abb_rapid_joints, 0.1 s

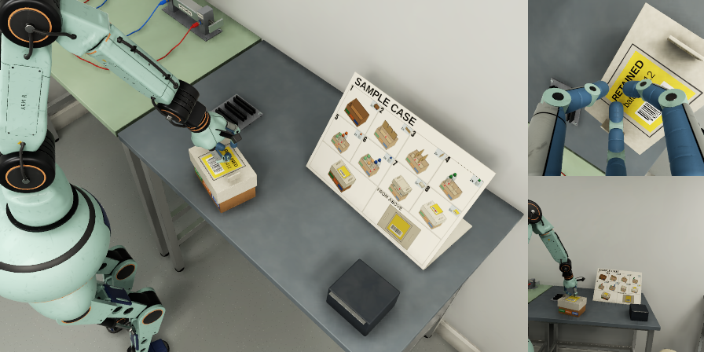R joints 23 8 133 46 13 121, 405 -141 128, 41 -4 -91, -90 10 -41, 20, tips 0 -18 146, 15 9 146, -16 9 147. Torso joints 287. Base. Camera -41 -926 1217, 35 48 -80, 80 -60 -1
MoveAbsJ [22.7,7.9,132.7,45.9,13.1,121.3], vmax, fine, tool0;
g_MoveTo 20.0;
Set_thumb [0.0,-18.1,146.4];
Set_index [15.3,8.8,146.2];
Set_middle [-15.6,9.4,146.7];
Set_torso [287.4];
Set_base [0.0,0.0,0.0];

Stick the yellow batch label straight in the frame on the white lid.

MoveAbsJ [22.5,8.4,132.5,46.2,12.9,121.0], vmax, fine, tool0;
g_MoveTo 20.1;
Set_thumb [0.0,-17.7,146.5];
Set_index [15.6,9.1,146.3];
Set_middle [-15.5,9.3,146.1];
Set_base [-0.1,0.0,0.0];
